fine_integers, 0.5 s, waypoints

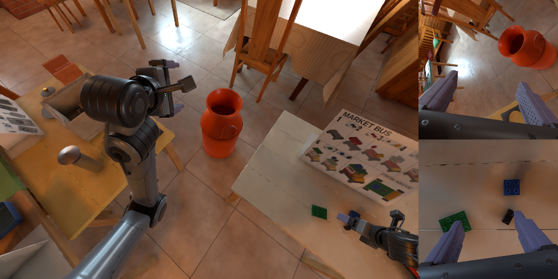R 175 -579 82, 28 -17 -94, -52 -85 0, 80. L 540 74 481, 74 -27 -61, -64 -2 -77, 94. Base. Camera 222 -3 798, 44 -2 -90, -5 -100 0
17538,-57867,8171,28979,-8144,4882,7991,53990,7368,48121,-16739,18543,-10791,9400,0,0,0

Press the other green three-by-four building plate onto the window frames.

22168,-51197,4846,29859,-5631,5023,7991,54005,7377,48132,-16737,18546,-10796,9400,-10,-5,-3
